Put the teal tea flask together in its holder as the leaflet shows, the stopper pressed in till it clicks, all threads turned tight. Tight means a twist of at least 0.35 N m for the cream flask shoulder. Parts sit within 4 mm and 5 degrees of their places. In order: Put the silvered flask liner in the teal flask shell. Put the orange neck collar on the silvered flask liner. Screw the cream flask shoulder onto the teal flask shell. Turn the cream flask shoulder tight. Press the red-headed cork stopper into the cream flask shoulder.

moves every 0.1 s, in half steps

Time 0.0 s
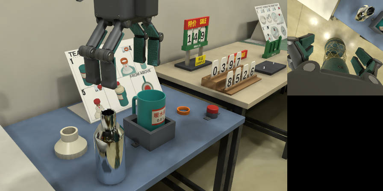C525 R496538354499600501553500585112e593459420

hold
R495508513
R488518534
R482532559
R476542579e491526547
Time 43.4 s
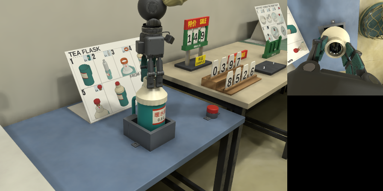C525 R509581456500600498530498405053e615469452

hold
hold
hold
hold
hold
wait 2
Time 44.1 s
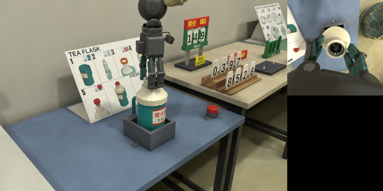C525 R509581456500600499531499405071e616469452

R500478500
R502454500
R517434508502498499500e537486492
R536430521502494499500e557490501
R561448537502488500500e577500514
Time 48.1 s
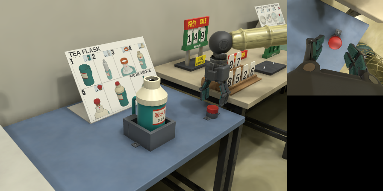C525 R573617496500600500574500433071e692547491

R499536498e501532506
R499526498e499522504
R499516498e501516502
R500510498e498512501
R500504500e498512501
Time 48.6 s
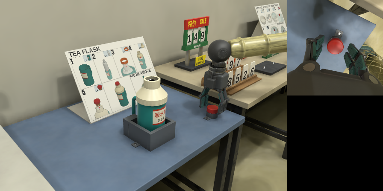C525 R573625495500600500574500433071e692553492

R500500500
R500500498
R499498498502500500460
R499498498500500500460
R500500500500500500460
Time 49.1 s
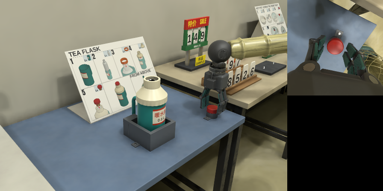C525 R573625495500600500574500433053e692554492

R500500500500500500460
R500500500500500500490
R499500498500500500490
R499500498500500500490
hold
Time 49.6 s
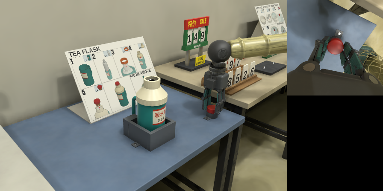C525 R573625495500600500574500433045e692554492

R500500500
hold
hold
hold
R500478498
R499452498e502500499
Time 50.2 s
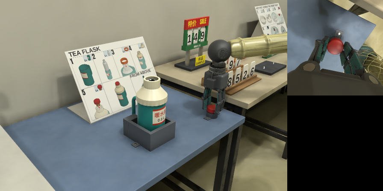C525 R573625495500600500574500433045e693554492

R493424494e500494500
R486408491e487472501
R466408480e462434504
R444416466e444406503
R432426457e432398501
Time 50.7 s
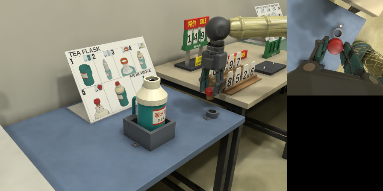C525 R566602492500600500574500433045e686542492

R429430453e427406497
R428430455
R428432455
R428432455
R426430454e426428483
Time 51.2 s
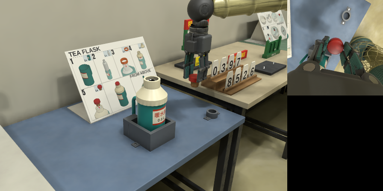C525 R548583479500600500574500433045e666517489

R428430455e426436481
R428432455e427440479
R428432457e428442475
R426432454e427438469
R423444451e423434460
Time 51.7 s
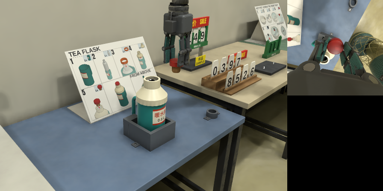C525 R528564467500600500574500433045e646499483

R422458449e419442461
R425478452e423462470
R435498460e433480480
R456512475e455494490
R478520487e476502498
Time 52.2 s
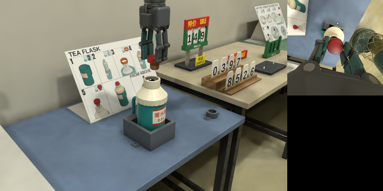C525 R510560456501600500574499433045e627490475

R493518494
R499514498
hold
hold
hold
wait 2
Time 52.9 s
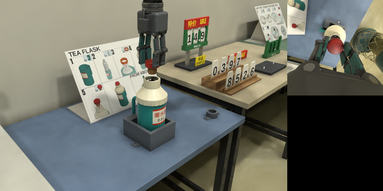C525 R509563455500600500574500433045e626490475

R500514498
R499526498
R498534500
R500534500e494512509
R500528500e496514509
